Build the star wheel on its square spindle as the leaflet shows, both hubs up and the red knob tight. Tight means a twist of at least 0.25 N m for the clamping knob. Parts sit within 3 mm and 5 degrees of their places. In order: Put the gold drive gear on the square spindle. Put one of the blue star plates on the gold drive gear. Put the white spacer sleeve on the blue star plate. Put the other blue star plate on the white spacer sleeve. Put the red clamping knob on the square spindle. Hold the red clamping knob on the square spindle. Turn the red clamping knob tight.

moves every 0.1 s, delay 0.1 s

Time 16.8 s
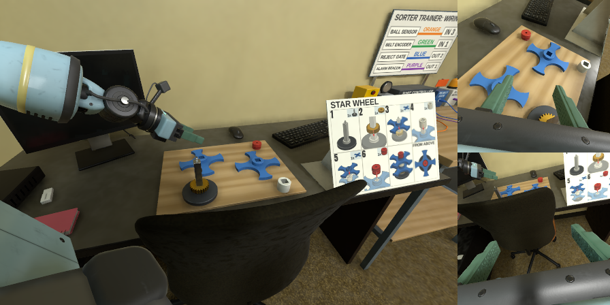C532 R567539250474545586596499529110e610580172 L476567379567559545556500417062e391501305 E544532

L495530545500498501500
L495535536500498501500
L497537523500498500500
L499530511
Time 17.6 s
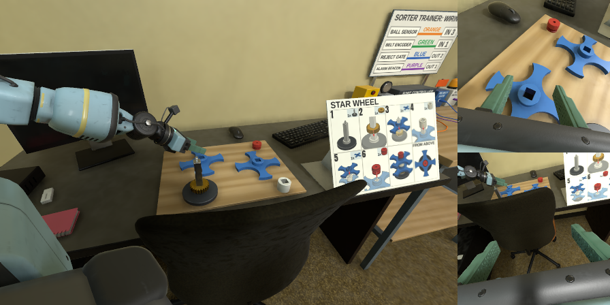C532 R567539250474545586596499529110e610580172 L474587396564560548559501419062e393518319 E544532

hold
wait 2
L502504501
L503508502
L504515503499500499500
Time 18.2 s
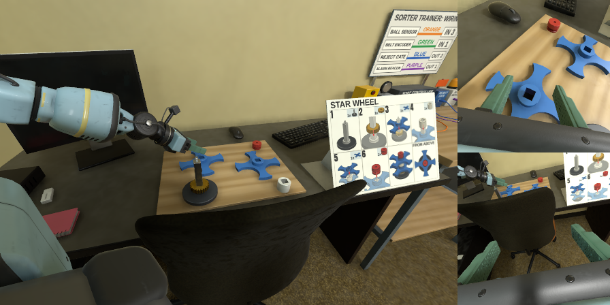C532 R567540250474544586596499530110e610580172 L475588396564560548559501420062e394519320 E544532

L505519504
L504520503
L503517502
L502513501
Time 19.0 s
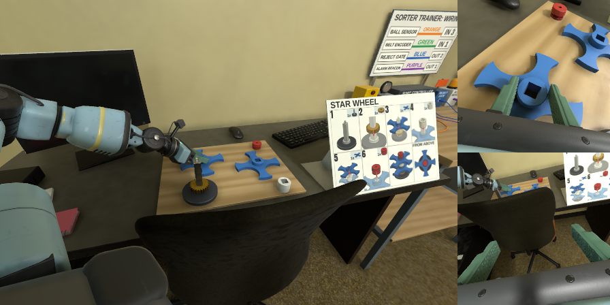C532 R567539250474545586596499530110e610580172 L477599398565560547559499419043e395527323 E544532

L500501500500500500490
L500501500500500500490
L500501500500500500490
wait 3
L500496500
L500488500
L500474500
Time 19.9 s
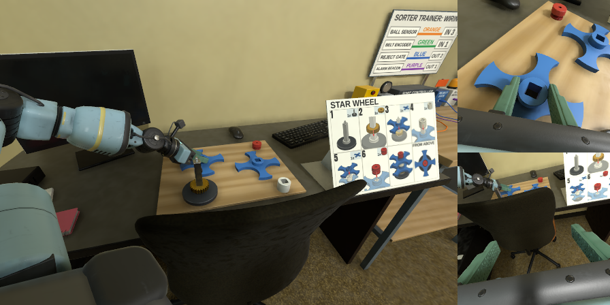C532 R567540250474545586596499530110e610580172 L477598397565560547559499419043e395526323 E544532

L500463500
L500455500
L499451501
L500449500
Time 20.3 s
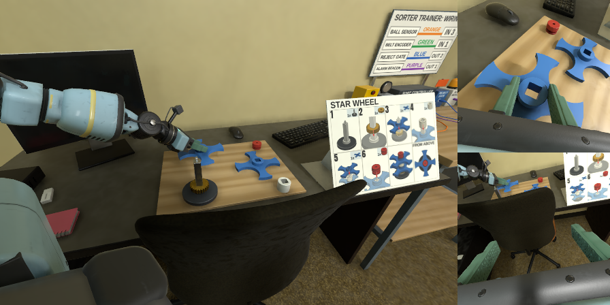C532 R567539250474544586596499530110e610580172 L477582398565560547559499419043e394515318 E544532

L500449497500501500500
L501455485500502500500
L502463472500502500500
L503478460500502500500
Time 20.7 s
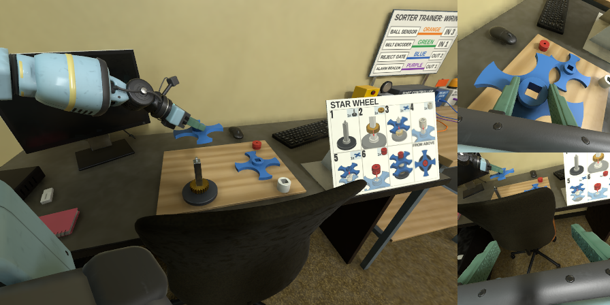C532 R567540250474545586596499530110e610580172 L477562393566560545557499418043e393504310 E544532

L504492453500503500500
L505502449499504499500
L505505450499504499500
L504506454500503500500
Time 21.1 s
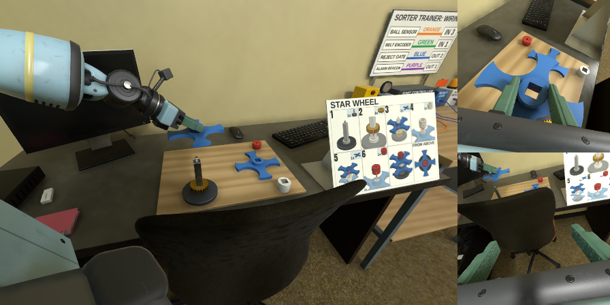C532 R567540250474544586596499530110e610580172 L479559373568560542554499416043e389497298 E544532

L504506460500503500500
L503505471
L502504483
L501502493499501500500
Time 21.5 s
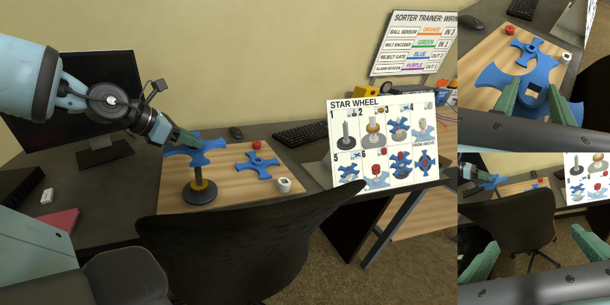C532 R567540250474544586596499530110e610580172 L480561358569560540551499414043e389492292 E544532

L500500498
hold
hold
L500502500502500500500
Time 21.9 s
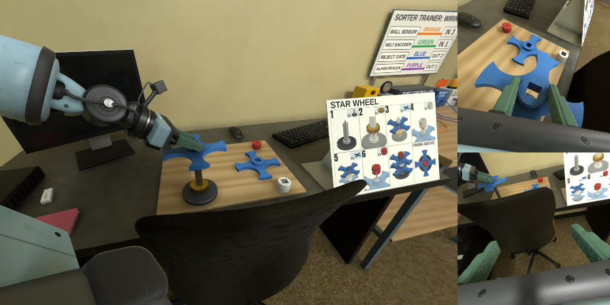C532 R567539250474545586596499530110e610580172 L480561357569560539551498414043e388493291 E544532

L500504500503501500500
L500507500
L500509500501500500500
L500510500
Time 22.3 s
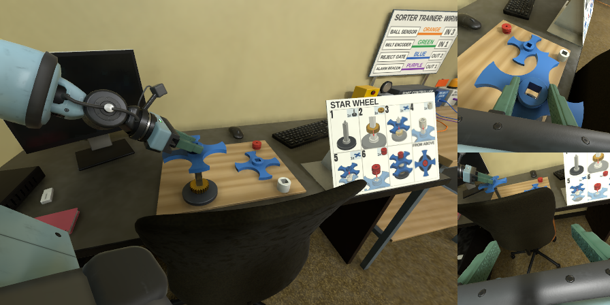C532 R567539250474545586596499530110e610580172 L480564357570559540550501413043e389493293 E544532

L500510500
L500510499
L500510499
L500509500
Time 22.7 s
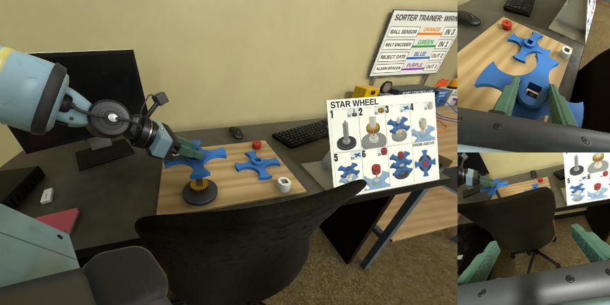C532 R567540250474545586596499530110e610580172 L480568357570559541550501413043e390494295 E544532

L500508500
hold
hold
L499500500
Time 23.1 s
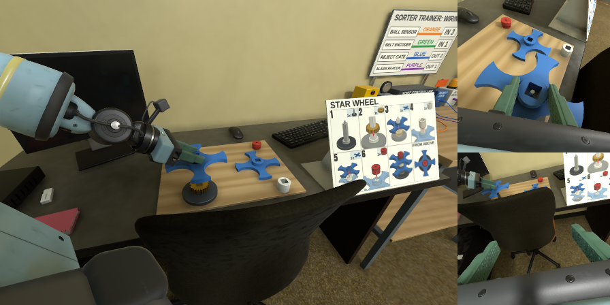C532 R567540250474545586596499530110e610580172 L480571357570559541550501413043e390495297 E544532

hold
L499501500
L499504500
L499509500
L499518500
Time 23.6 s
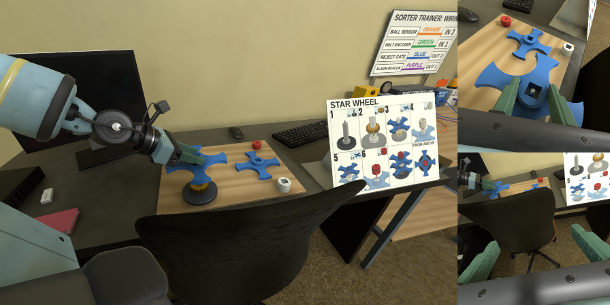C532 R567540250474544586596499530110e610580172 L480573357570559541550501413043e391495298 E544532

L499525500
L499530500
L499531500
L499524500
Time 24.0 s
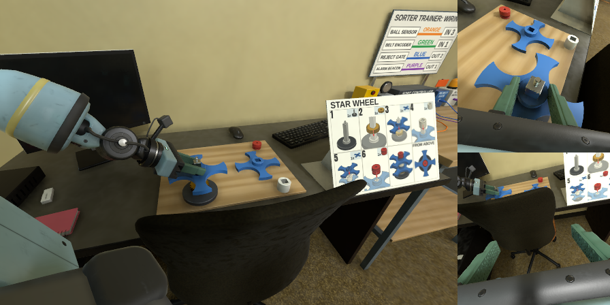C532 R567540250474545586596499529110e610580172 L480584357570559540550501413043e392500305 E544532

L499518500
L500513500
L500510500
L500506500
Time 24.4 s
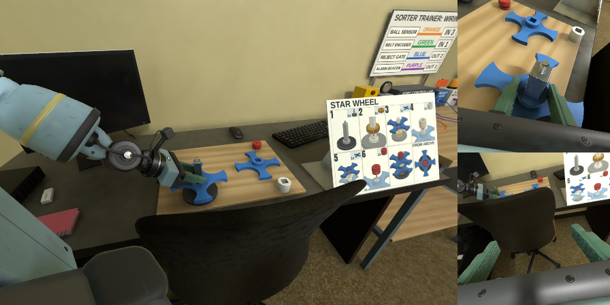C532 R567540250474545586596499529110e610580172 L480589357570559540550501413043e394502308 E544532

hold
hold
L500502500500500501519
hold
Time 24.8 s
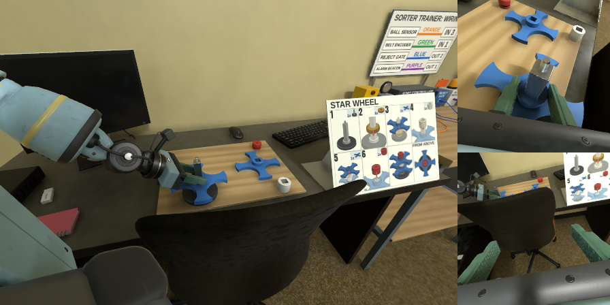C532 R567540250474544586596499530110e610580172 L480590357570559540549501413052e394502309 E544532

hold
hold
L499497500
L499492500
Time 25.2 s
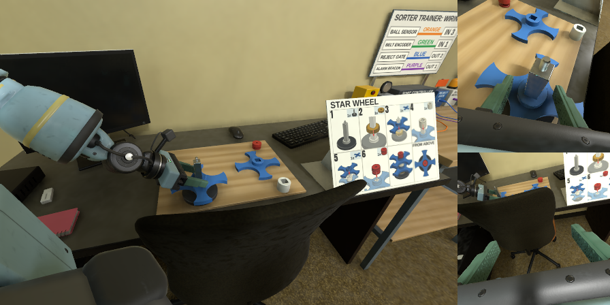C532 R567540250474545586596499530110e610580172 L480589357569560540550501413062e394502309 E544532

L499481499
L499469499
L502459499
L507454500
